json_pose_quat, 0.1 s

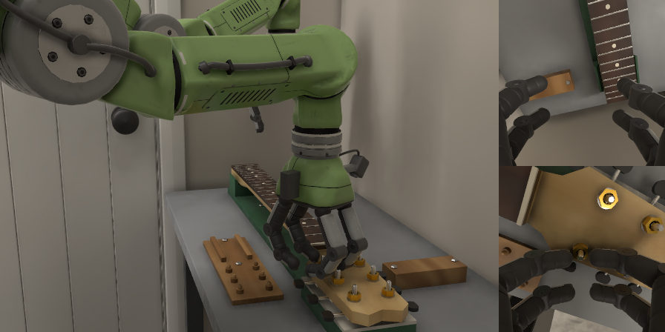R 391 -53 914, -1 0 -100, 47 -88 0, 13, tips 19 -15 130, 18 14 130, -18 15 131, -18 -15 131. L 482 412 1014, 0 0 -100, -97 26 0, 66, tips 19 41 146, 18 -41 146, -18 -41 146, -18 41 146. Base. Camera 159 -706 1222, 22 94 -24, 97 -23 0
{"right": {"position": [0.391, -0.053, 0.914], "rotation": [0.001, 0.970, 0.241, -0.003], "gripper": 0.013, "thumb": [0.019, -0.015, 0.130], "index": [0.018, 0.014, 0.130], "middle": [-0.018, 0.015, 0.131], "ring": [-0.018, -0.015, 0.131]}, "left": {"position": [0.482, 0.412, 1.014], "rotation": [0.001, -0.609, 0.793, 0.000], "gripper": 0.066, "thumb": [0.019, 0.041, 0.146], "index": [0.018, -0.041, 0.146], "middle": [-0.018, -0.041, 0.146], "ring": [-0.018, 0.041, 0.146]}, "base": [0.000, 0.000, 0.000]}

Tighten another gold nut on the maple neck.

{"right": {"position": [0.391, -0.053, 0.913], "rotation": [0.002, 0.967, 0.256, -0.003], "gripper": 0.014, "index": [0.018, 0.015, 0.130]}, "left": {"index": [0.018, -0.042, 0.146], "middle": [-0.018, -0.042, 0.146], "ring": [-0.018, 0.042, 0.146]}}
